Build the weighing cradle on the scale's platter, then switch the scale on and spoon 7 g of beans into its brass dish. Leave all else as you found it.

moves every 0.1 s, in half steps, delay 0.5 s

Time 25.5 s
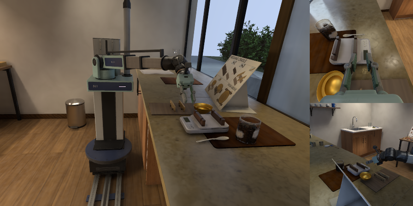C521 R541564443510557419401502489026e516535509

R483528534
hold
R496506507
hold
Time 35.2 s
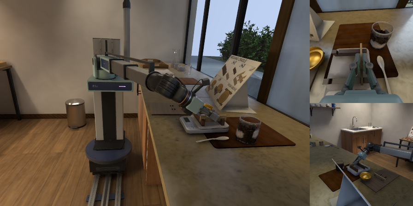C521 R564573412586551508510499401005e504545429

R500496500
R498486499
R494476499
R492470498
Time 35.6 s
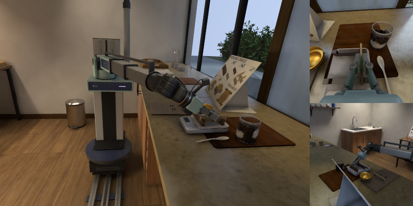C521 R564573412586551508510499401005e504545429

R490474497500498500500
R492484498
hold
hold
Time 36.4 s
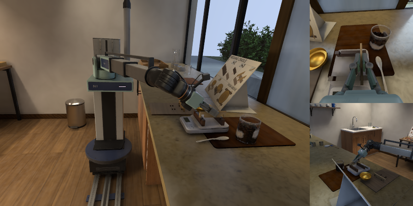C521 R562568412584553509511500401005e503539429

R502520501
R502524501
R500524500
R500524500
R500524500
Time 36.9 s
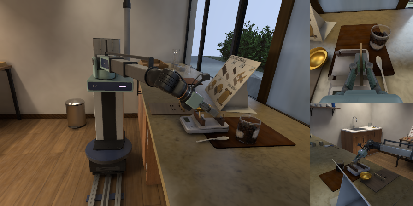C521 R562569412584553510511500401005e503540429

R500522500
R502518501499500502500
hold
hold
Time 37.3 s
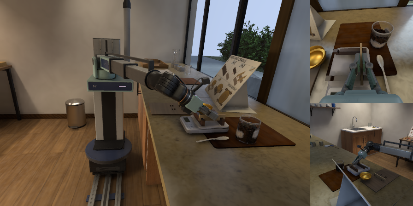C521 R563572412584553510511500401005e503543429

hold
R500502500500500500514
hold
hold
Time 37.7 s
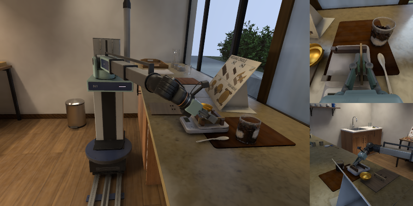C521 R563575412584553510511500401005e503546429

hold
R500498500
R500492500
R500482500
R499468502499502497500
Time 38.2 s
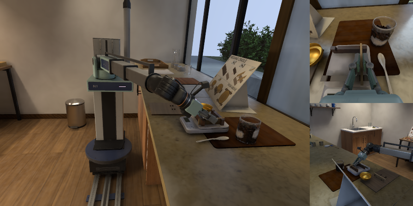C521 R563576412584553510511500401020e503546429

R497458505496504494500
R496456513494510486500
R492462521490516479500
R489474530488524474500
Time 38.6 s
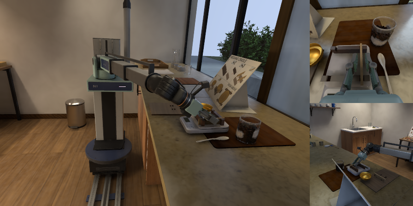C521 R563575412584553510511500401020e503545429

R488484537486528469503
R487490540485532468500
R486492542485536468500
R485494544486538469500
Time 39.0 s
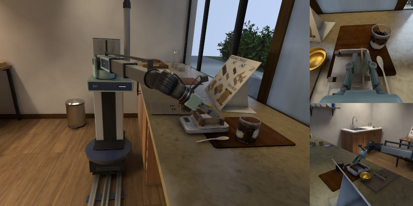C521 R562568414587548505507497400020e501542433

R484496546490540471500
R481496547491540473500
R481498547493542474500
R480496548494544477500
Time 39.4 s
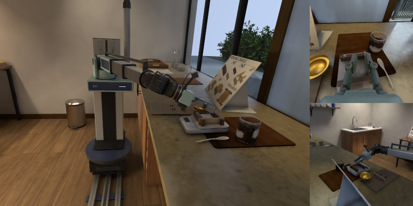C521 R560566420594532486489489401023e495548450

R480498550497546479503
R479500552500548482500
R478500554503548486500
R478500554505548489500
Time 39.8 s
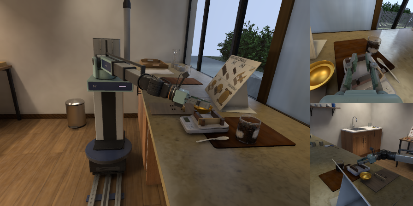C521 R558565427592516464466487407023e492555469

R477500556509548491500
R477504556512548493500
R476506557515548496500
R476506557518546500500
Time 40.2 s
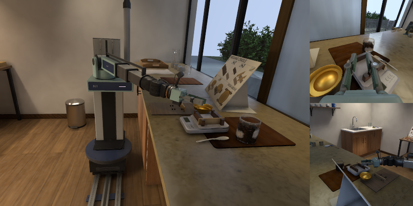C521 R554565436581506441442492419026e494560489

R476508557523544503500
R476508557527542504500
R479510556528540507500
R479512556531538509500
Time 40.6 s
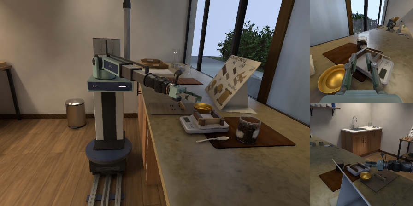C521 R550565446560507420420500440026e499560507

R479514556532536512500
R480514555536532513500
R480516555538530514500
R482520549538526514500
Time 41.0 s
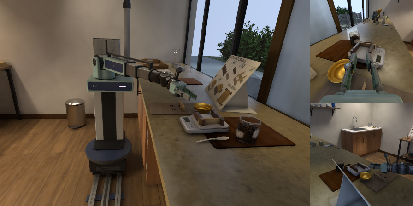C521 R547566454542519411410504458026e504555521

R485524544536522513500
R488522534530516512500
R492518525522510509500
R496512513513506506500
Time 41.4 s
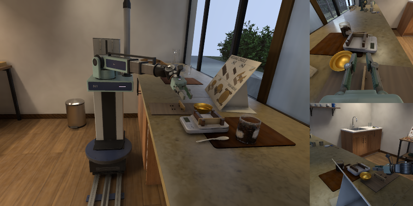C521 R543568463524538410403504476026e510547529

hold
hold
hold
R500508500
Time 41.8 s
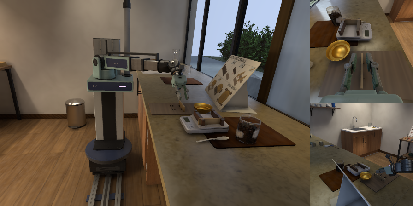C521 R541572469511554417401501487026e515543531

R500516500
R502530501
R502540501
R504542502
R502536501
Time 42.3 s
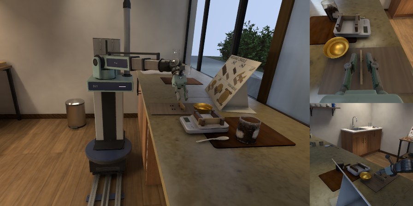C521 R541572470510556418401500488026e515542531

R502528501
R500518500
hold
R500504500
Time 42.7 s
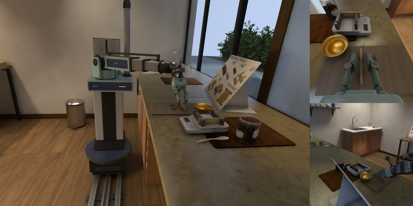C521 R541577470510556418401500488026e516547531

hold
R500500500500500500474
hold
hold
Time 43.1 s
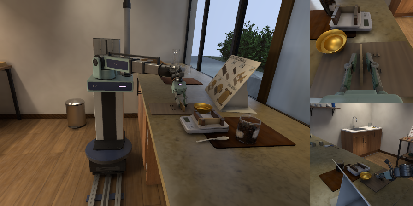C521 R541582470510556418401500488026e516550531

hold
hold
hold
R500498500
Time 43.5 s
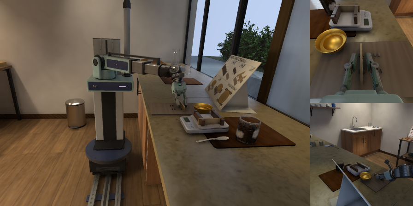C521 R541582470510556418401500488026e516550531

R500492500
R500480500
R500466500
R500458500
R500460500
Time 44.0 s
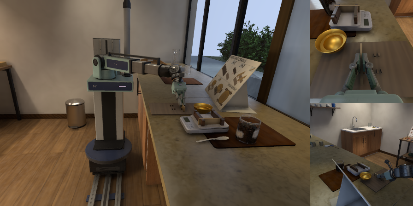C521 R541582470510556418401500488005e516550531

R500470500
R500482500
R500492500
hold
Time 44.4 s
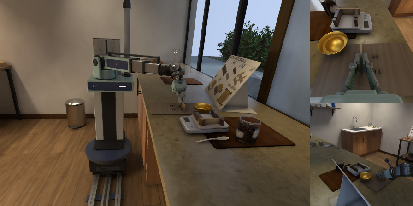C521 R541577470510556418401500488005e516546531

hold
R501494498496498498500
R504486493491496496500
R507476486482490491500
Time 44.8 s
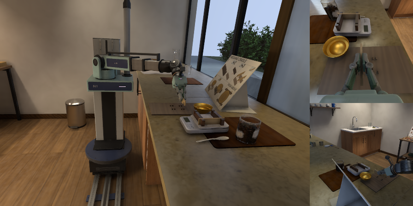C521 R541573470510556418401500488005e516543531

R509470478473486487500
R514470471467480486500
R516472468463474484500
R518476464462470486500
R518480464464466487500
